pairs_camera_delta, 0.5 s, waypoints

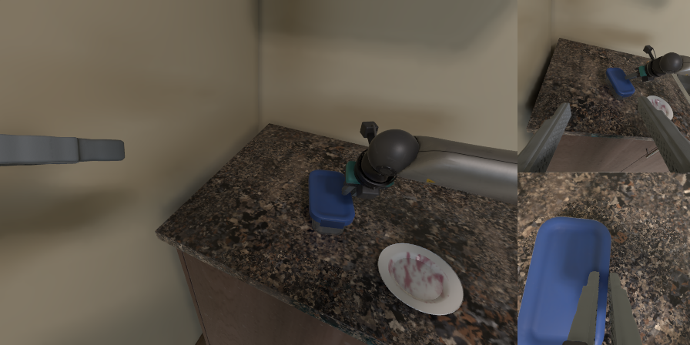R 212 43 606, 5 32 95, 99 9 -9, 11. L -166 -18 248, 56 -6 83, 83 -1 -56, 80. Camera 1395, 0 -79 -61

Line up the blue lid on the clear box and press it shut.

R: position x=+0 y=+0 z=+0 rotation rx=-0.1 ry=+0.0 rz=+0.1 grip=+15 | L: position x=+0 y=+0 z=+0
